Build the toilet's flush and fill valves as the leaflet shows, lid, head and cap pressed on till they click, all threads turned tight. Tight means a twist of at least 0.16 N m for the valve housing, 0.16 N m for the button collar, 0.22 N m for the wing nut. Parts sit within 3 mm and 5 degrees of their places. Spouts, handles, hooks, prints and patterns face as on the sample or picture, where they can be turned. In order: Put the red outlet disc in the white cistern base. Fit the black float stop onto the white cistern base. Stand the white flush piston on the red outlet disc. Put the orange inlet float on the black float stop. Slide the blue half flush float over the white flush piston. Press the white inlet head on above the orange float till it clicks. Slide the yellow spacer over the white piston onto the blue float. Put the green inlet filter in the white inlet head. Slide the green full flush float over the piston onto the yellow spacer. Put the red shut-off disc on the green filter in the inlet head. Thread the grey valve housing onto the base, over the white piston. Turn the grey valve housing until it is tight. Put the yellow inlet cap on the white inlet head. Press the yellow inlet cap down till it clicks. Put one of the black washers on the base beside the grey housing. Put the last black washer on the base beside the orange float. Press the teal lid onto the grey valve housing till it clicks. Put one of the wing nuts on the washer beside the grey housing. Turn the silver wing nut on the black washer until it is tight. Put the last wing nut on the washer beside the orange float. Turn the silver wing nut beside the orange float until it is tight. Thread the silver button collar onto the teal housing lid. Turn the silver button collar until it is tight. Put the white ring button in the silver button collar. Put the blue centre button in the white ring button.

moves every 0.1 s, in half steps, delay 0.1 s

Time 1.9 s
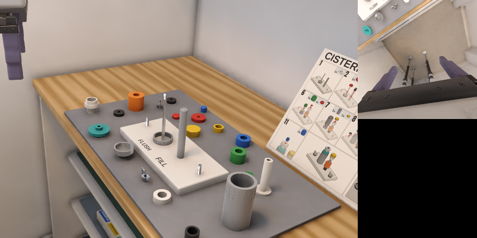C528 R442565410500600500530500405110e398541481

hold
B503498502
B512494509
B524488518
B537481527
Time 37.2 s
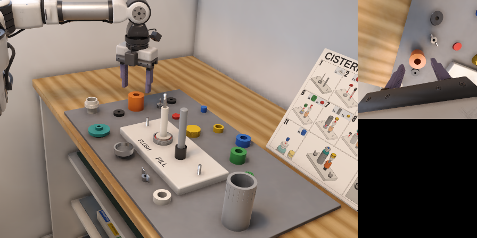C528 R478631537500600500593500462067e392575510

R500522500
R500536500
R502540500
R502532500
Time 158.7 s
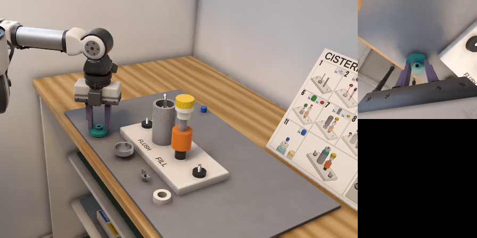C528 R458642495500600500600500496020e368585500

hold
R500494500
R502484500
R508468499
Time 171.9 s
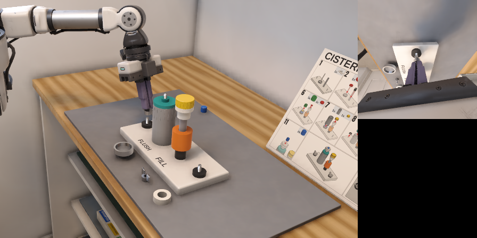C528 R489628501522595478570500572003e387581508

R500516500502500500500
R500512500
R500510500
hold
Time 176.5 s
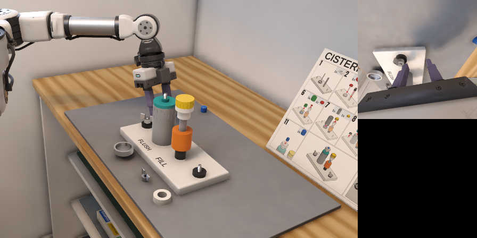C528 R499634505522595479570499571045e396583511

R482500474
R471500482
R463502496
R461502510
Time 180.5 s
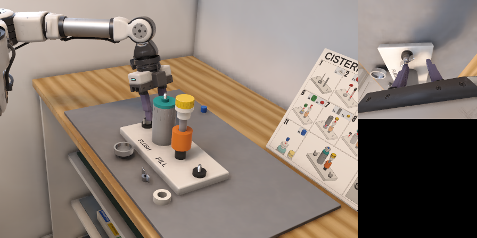C528 R494634501523595479570499572045e391583510

R466502505
R475502494
R487500492
hold
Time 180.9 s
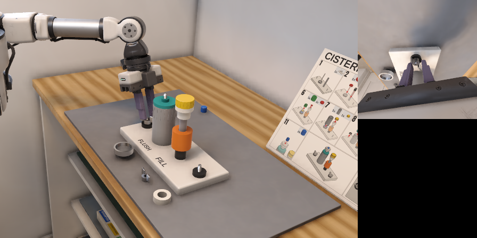C528 R489635501523595479570499572012e386583508

hold
hold
hold
R500500500511540492500
R500500500520578483500
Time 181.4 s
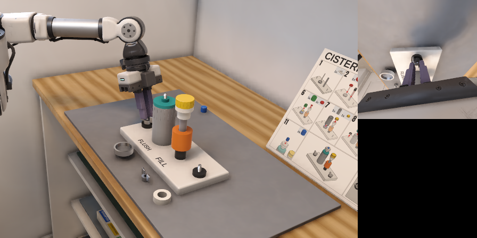C528 R489635501523595478571499571012e386584508

R500500502523594478500
R500500500519584481500
R500500500516568485500
R500500500512552488500
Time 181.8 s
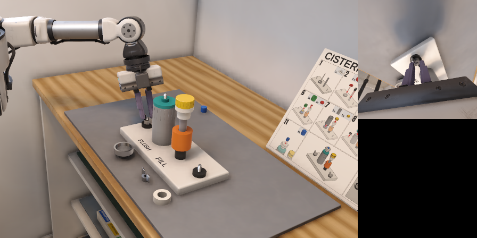C528 R489634501523595479597481517015e386588508

R500500502507530493497
R500500502504512497505
hold
hold
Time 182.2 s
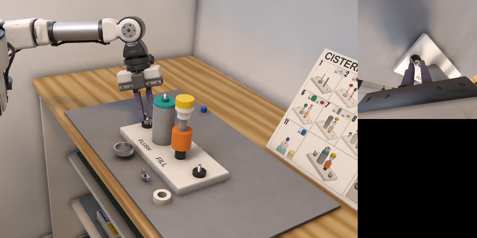C528 R489634500522595478597477500016e387588508

hold
hold
hold
R500500502498488502530
R500500502495476505500
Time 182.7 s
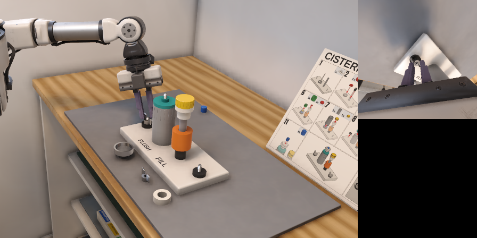C528 R489634501522595479597478504015e387588508

R500500502497480505500
R500500500
R500500498500500500500
hold
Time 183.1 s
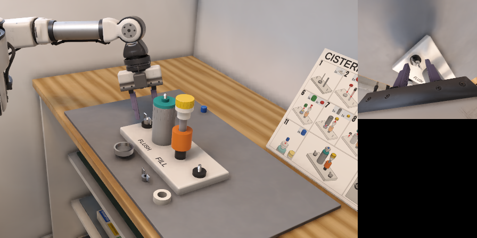C528 R489635501522595479597480513046e387587508

hold
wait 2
R500490500
R500476500
R500450500
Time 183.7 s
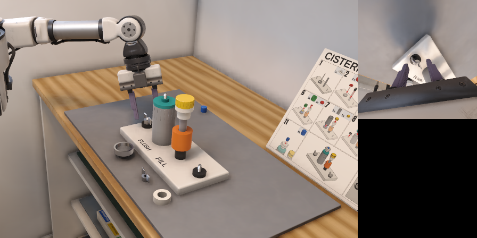C528 R489632501522595479597480512046e387586508

R500428498
R500408488502498502500
R502402475507494503500
R503408455511492506500
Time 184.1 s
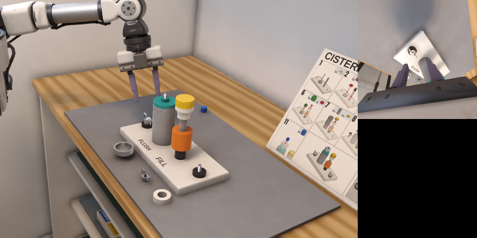C528 R489615498522596481597481514046e388577509

R504426437513488508500
R504452418518484511500
R504478406521480515496
R505506400521480517500
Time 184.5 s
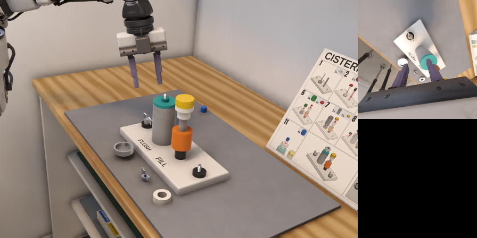C528 R490604483516599495596486522046e395560508

R505526402521478517500e582436493
R504542406519478517500e600470503
R504552410517480516500e614492505
R503564417515482516500e624516505
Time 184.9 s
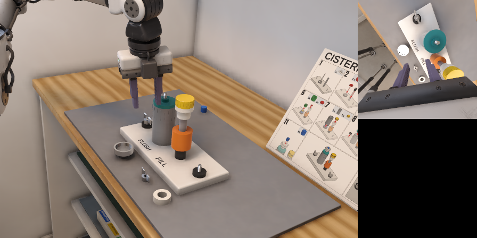C528 R491612464503599510594493535042e414552507

R504572422515482516500e627516497
R504578435512484512500
R502578447510486511500
R501568465505490507500
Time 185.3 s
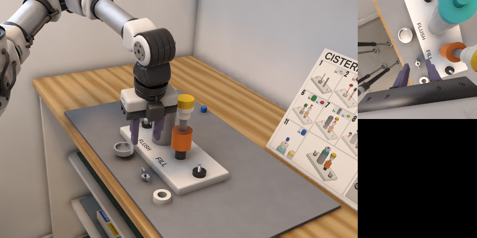C528 R492627450492598519590499545042e437554505

R501554480
R501538492
R499522496500500500500
R500510498
